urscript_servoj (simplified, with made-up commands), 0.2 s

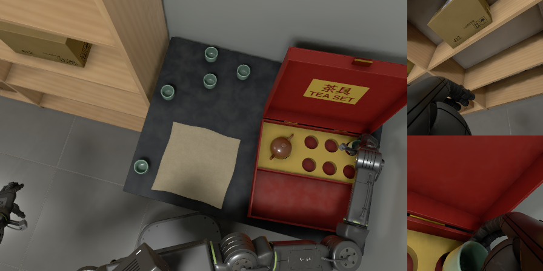R joints 123 111 -114 82 61 -62 28, 317 -736 77, 0 0 -100, 62 -79 0, 44, tips 12 9 104, 21 65 105, 5 66 105, -9 36 47, -18 35 43. L joints -57 69 75 129 79 -74 19, 368 427 159, 0 0 -100, -100 0 0, 81, tips 13 10 103, 18 -89 104, 3 -90 105, -11 -90 102, -24 -88 86. Torso joints 632. Base. Camera 193 -135 1293, 22 -5 -97, -21 -98 0
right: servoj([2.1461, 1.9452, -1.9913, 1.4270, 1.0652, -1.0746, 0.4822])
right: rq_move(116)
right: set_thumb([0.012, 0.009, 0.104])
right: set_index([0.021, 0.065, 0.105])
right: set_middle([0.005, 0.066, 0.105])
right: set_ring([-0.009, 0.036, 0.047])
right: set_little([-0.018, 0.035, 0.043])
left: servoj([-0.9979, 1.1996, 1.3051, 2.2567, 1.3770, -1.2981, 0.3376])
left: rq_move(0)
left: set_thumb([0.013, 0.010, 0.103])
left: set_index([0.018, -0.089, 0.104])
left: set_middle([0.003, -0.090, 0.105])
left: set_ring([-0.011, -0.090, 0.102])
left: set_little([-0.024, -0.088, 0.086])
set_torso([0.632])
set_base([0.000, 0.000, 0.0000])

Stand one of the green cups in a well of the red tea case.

right: servoj([2.1429, 1.9389, -2.0422, 1.4061, 1.0706, -1.0208, 0.4956])
right: rq_move(163)
right: set_thumb([0.014, 0.028, 0.101])
right: set_index([0.020, 0.056, 0.104])
right: set_middle([0.005, 0.056, 0.103])
set_base([0.000, 0.000, 0.0005])
